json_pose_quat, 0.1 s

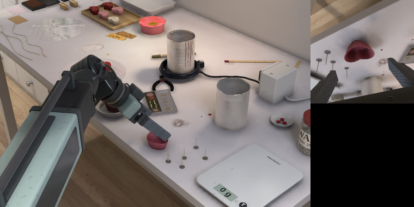R 222 693 821, 55 32 -77, -51 86 -1, 105. Camera 345 -319 1561, -10 83 -55, 99 10 -2
{"arm": {"position": [0.222, 0.693, 0.821], "rotation": [0.329, -0.248, 0.907, 0.085], "gripper": 0.105}}

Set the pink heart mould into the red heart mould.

{"arm": {"position": [0.223, 0.692, 0.819]}}
